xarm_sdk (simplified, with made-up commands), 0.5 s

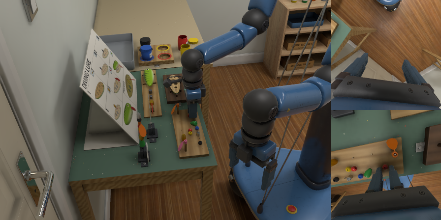R 500 -29 33, 0 0 -100, -17 -99 0, 21. L 479 376 132, 0 0 -100, -42 91 0, 94. Camera 814 897 814, -18 -77 -62, -96 26 -5
right.set_servo_cartesian([499.6, -29.3, 33.3, 179.8, -0.1, -9.8])
right.set_gripper_position(193)
left.set_servo_cartesian([478.6, 376.2, 131.6, -179.8, -0.2, -154.9])
left.set_gripper_position(850)

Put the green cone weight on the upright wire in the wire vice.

right.set_servo_cartesian([502.0, -9.1, 59.9, 180.1, 17.1, -28.1])
right.set_gripper_position(230)
left.set_servo_cartesian([478.5, 376.0, 131.7, -179.8, -0.1, -154.9])
